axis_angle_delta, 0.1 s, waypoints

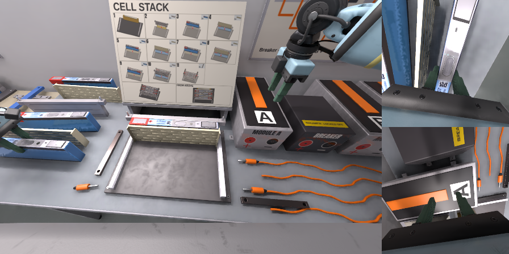R 565 -282 187, 1 0 -100, -100 7 -1, 50. L 436 567 68, 0 0 -100, -100 6 0, 32. Base. Head 0 50. Camera 184 0 463, 64 0 -77, 0 -100 0

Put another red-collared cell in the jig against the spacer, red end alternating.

right position: 0.0 0.1 0.0; rotation: -0.83 0.34 0.44 0.2
left position: -0.1 -0.8 4.7; rotation: 0.00 0.10 -0.99 0.6; gripper: 0.0
base: 0.0 0.0 0.0
head: 0.0 -0.3
